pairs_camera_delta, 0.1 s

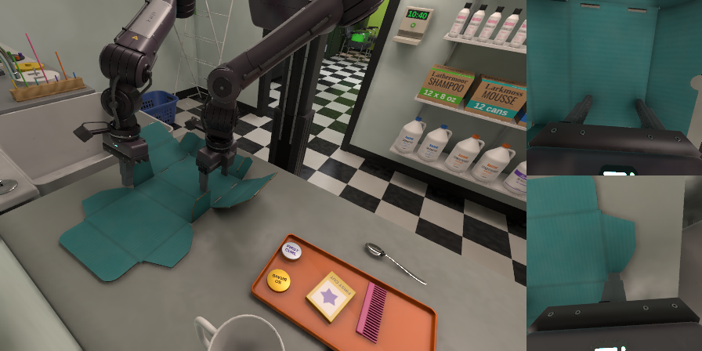R -356 13 649, -20 86 46, -84 -39 37, 0. L -139 10 709, -21 72 67, 53 -49 69, 80. Base. Camera 475, 9 -78 -62

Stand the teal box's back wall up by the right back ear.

R: position x=+3 y=-7 z=-2 rotation rx=+0.2 ry=-0.2 rz=-0.3 grip=+1 | L: position x=+1 y=+11 z=+11 rotation rx=+0.0 ry=+0.5 rz=+0.3 grip=+1 | base forward=+0 left=+0 turn_left=+0.0
